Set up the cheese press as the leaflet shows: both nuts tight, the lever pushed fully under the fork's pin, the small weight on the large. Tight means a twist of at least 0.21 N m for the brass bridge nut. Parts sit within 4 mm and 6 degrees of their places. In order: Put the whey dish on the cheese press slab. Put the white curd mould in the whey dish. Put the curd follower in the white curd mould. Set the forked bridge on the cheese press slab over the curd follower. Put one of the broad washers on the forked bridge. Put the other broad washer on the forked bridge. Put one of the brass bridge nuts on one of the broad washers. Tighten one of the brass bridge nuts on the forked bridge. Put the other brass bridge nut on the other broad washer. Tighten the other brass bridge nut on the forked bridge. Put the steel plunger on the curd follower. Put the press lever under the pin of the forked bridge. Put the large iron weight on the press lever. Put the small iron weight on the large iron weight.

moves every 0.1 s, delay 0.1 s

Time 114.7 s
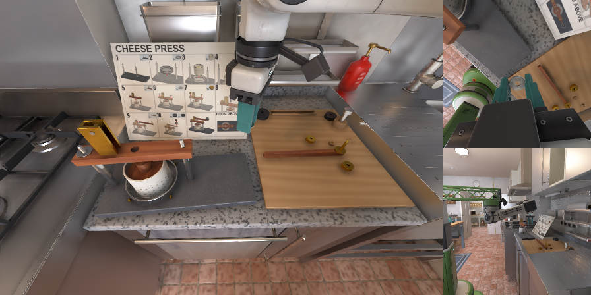C548 R508556318501600501541499591029e589504300 E486548

R448487485500496500500
R450488485500496501500
R456496487500496501500
R466504489500497500500
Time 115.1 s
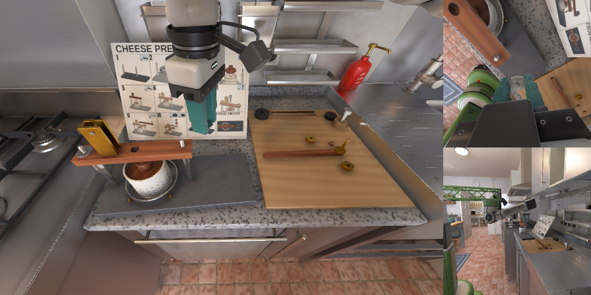C548 R486551312500600501535499594029e570501305 E486548

R479512493500498500500e481503504
R490515497
R497510500
hold
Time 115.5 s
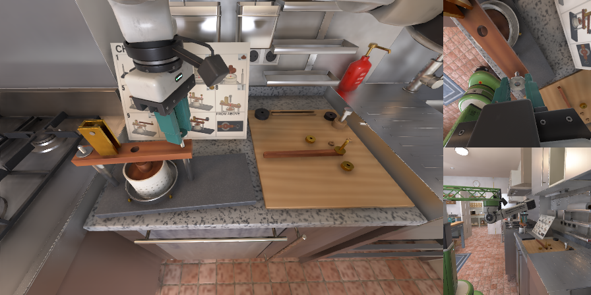C548 R478556309500600501533499595029e564503306 E486548

hold
hold
R501503499
R501506499
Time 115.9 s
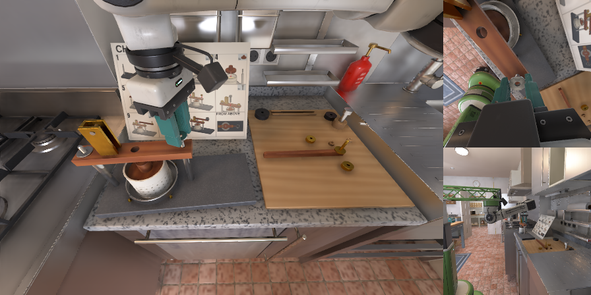C548 R478557309500600501533499595029e564504306 E486548

R501509500
R501509500
R501510500
R500510500
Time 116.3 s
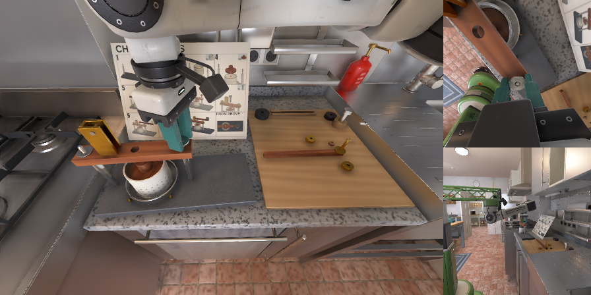C548 R479561309500600501533499595029e565506307 E486548

hold
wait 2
R500500500500500500510
R500500500500500500506
hold
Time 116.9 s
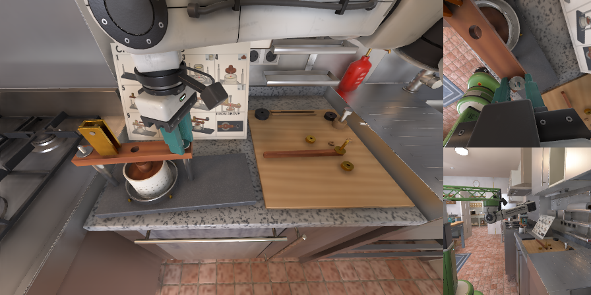C548 R479563309500600501533499595029e564507307 E486548

hold
hold
hold
hold
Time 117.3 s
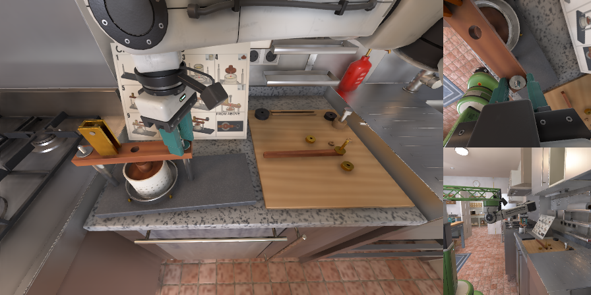C548 R479563309500600501533499595035e564507307 E486548

hold
R501491500
R503482500500499500509
R509471503500498500500e508484494
R516466506500496500500e514481492
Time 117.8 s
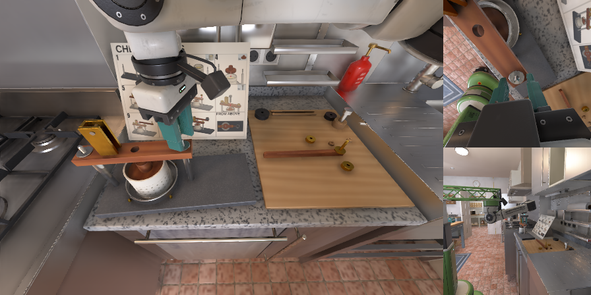C548 R480556310500600501531499595035e566503306 E486548

R527472511500493500500
R537486515500490500500
R545502518500488500500
R548513519500488500500e542516492
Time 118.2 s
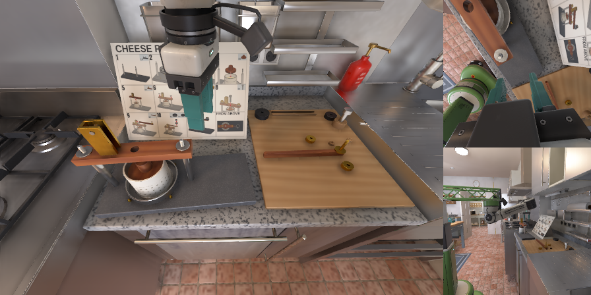C548 R495549316500600501518499598044e579503303 E486548

R549520520499488499500e543519490
R548522519500488499500e540522489
R547523519500488500500e538525488
R547523519500488500500e536523486
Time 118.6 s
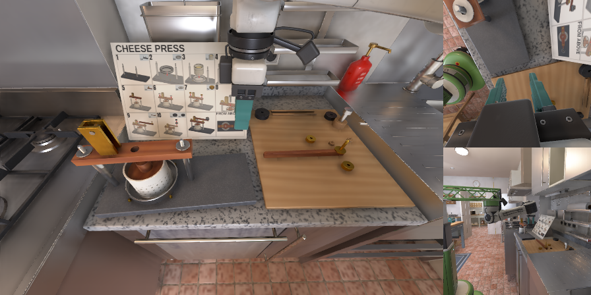C548 R515558324500600501501499600044e596512299 E486548

R547524519500488500500e534522484
R547524519500487499500e531520483
R548523519500487499500
R547523519500488500500
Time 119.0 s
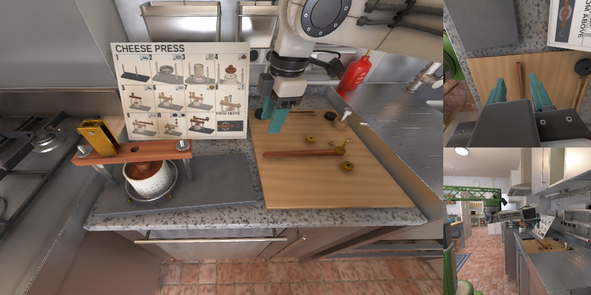C548 R535568333500600500482500598044e610521292 E486548

R547523519500488500500
R547523519501488500500e521517483
R548523519501488500500e519513483
R548523519500488499500
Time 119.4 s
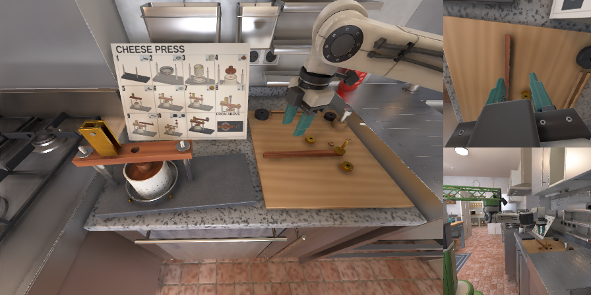C548 R555579341499600500465499594044e619530284 E486548

R546523519500488499500
R542520517501488500500
R533517513501491500500e507507492
R522510509500494500500
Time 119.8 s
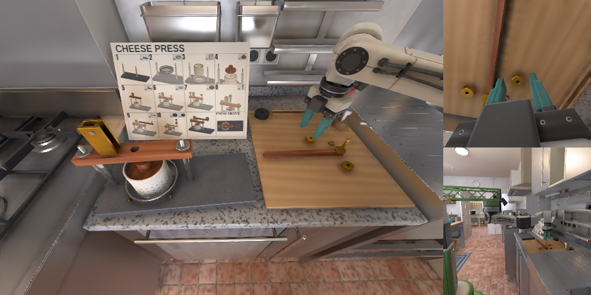C548 R572587349499600500451500587044e624535279 E486548

R510504504
hold
hold
hold
R500504500501500499500
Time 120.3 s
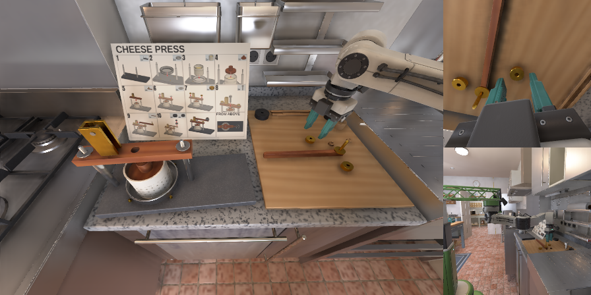C548 R575589350499600500448500586044e624535279 E486548

R500509499
R500516499
R500519500
R500518500
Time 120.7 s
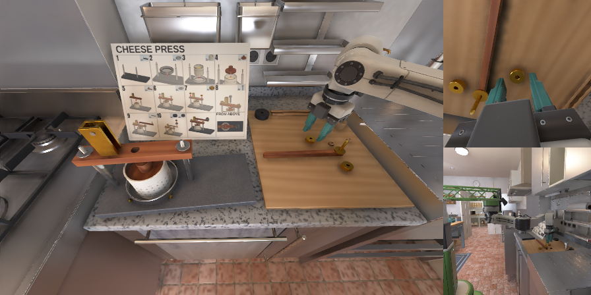C548 R575594349500600501448499586044e624539278 E486548

R500513500
R500506500
hold
hold
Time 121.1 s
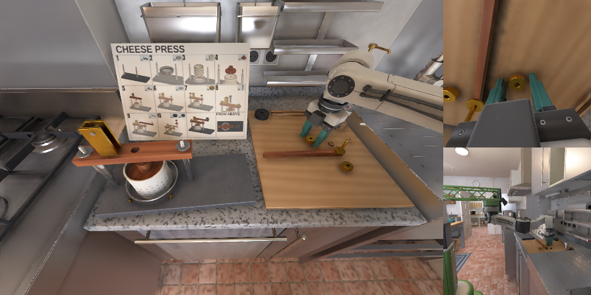C548 R575598350500600501448499586044e624541278 E486548

R500500500500500500477
hold
hold
hold
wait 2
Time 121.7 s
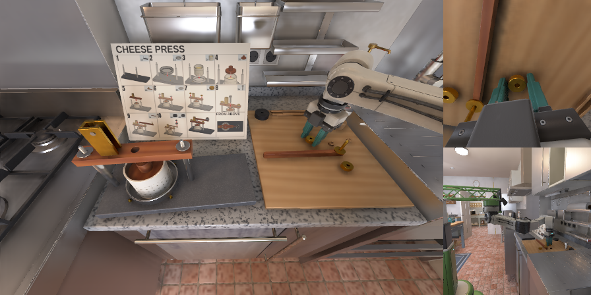C548 R575599350500600501448499586030e624541278 E486548

hold
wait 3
R499491499
R497480498500499500500
R489467496500495500500e499479504
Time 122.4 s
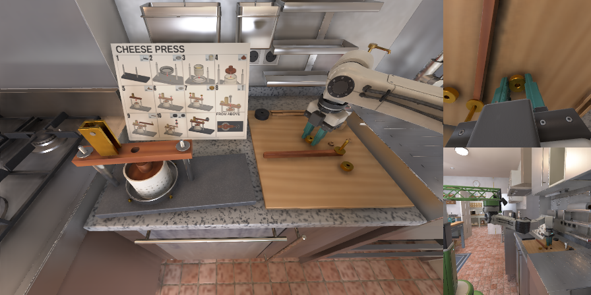C548 R575596349500600501448499586029e624539278 E486548

R478459494500491500500e496473507
R466460490499486500500
R459467488499482500500
R455475487500480500500
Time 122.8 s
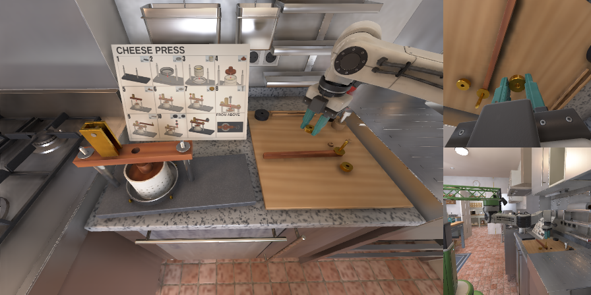C548 R564582346500600500435500576029e620531283 E486548

R454480486500480500500e483488516
R453483486500480500500e479487518
R453483486500480500500e478489518
R453482486500481500500e475491519
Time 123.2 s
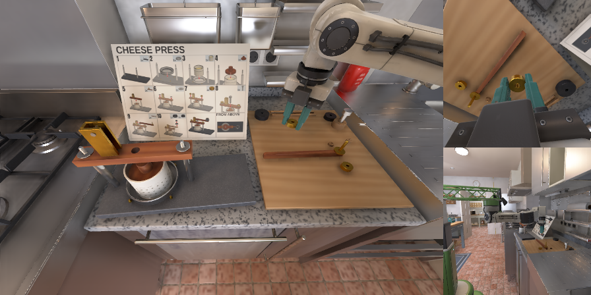C548 R545572340500600501416500554029e612524290 E486548

R454481486500481500500e473489519
R454484486499480500500e472491518
R454483486500480501500e470486517
R453483486500480501500e468473514
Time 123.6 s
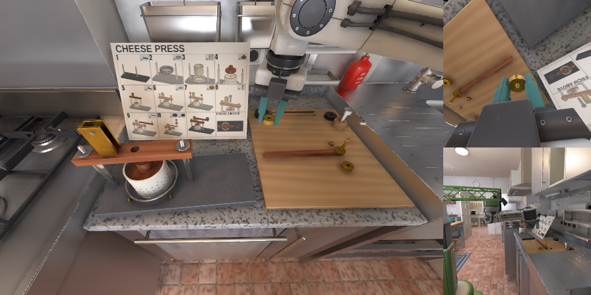C548 R525565334500600500404500528029e600520298 E486548

R453482487500480500500e466473513
R454483486500480500500e464483513
R454483486500481500500e463491513
R454483486500481500500e461492512
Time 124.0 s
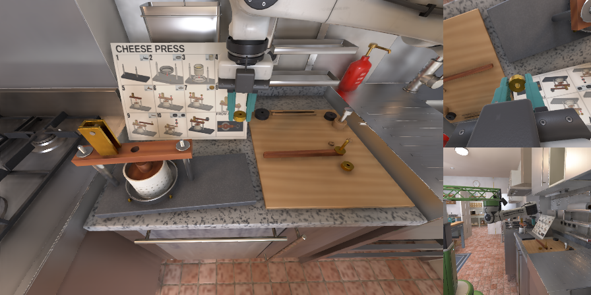C548 R505558328500600501400500499029e584511303 E486548

R453482486500480501500e460491510
R454483486500480501500e458492508
R454483486500480500500e457492506
R453483486500480500500e455492504
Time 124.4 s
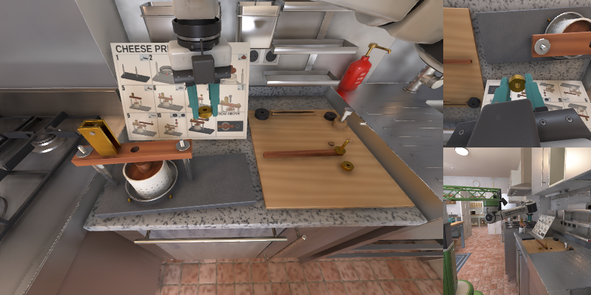C548 R486550322500600500405500470029e566508307 E486548

R453482486500481500500e454493502
R454483486500481500500e455493499
R454483486500480501500e454494497
R454483486500480501500e454494494
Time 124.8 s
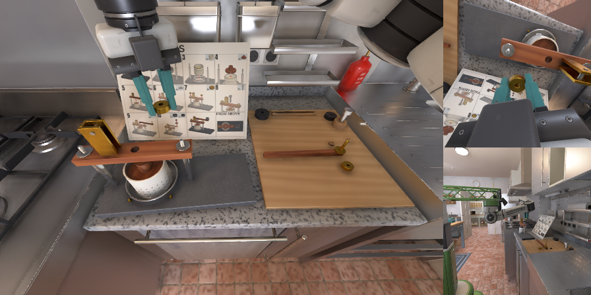C548 R466543316500600500417500444029e547505306 E486548

R454483486501480501500e452495492
R454483486501480500500e451493488
R454483486500481500500e451492484
R455487487500481500500e453495482
